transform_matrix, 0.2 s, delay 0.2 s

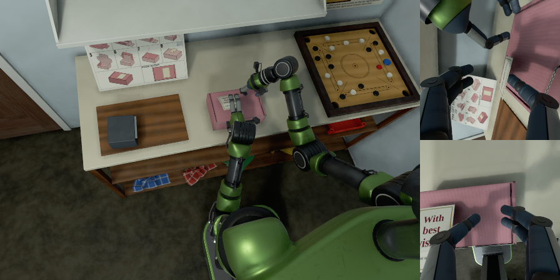R 656 -63 891, 18 -2 -98, -4 -100 1, 34, tips 0 -25 145, 12 26 146, -12 26 146. L 593 46 938, 93 -17 -34, -35 -6 -93, 56, tips 0 37 145, 12 -35 146, -12 -36 146. Base. Camera 110 354 1900, 34 -17 -93, -24 -97 9
right matrix: 0.983 -0.039 0.177 0.656 -0.036 -0.999 -0.018 -0.063 0.178 0.012 -0.984 0.891; gripper: 0.034; thumb: 0.000 -0.025 0.145; index: 0.012 0.026 0.146; middle: -0.012 0.026 0.146
left matrix: -0.140 -0.350 0.926 0.593 -0.983 -0.064 -0.172 0.046 0.119 -0.935 -0.335 0.938; gripper: 0.056; thumb: 0.000 0.037 0.145; index: 0.012 -0.035 0.146; middle: -0.012 -0.036 0.146
base: 0.000 0.000 0.000

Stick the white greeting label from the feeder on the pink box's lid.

right matrix: 0.999 0.001 0.034 0.695 0.001 -1.000 0.003 -0.077 0.034 -0.003 -0.999 0.899; gripper: 0.025; thumb: 0.000 -0.021 0.145; index: 0.012 0.021 0.146; middle: -0.012 0.021 0.146
left matrix: -0.157 -0.352 0.923 0.602 -0.980 -0.057 -0.189 -0.020 0.119 -0.934 -0.336 0.932; thumb: 0.000 0.037 0.146; index: 0.012 -0.036 0.146
